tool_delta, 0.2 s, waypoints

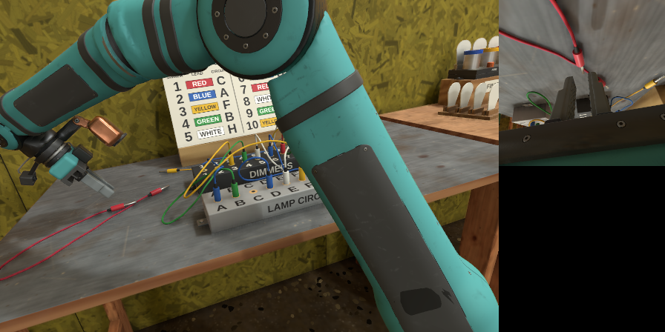R -371 253 585, 49 84 24, -45 0 89, 18. Camera 312, -4 36 93, 99 11 0

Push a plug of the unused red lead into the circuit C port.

R516500523503469504500
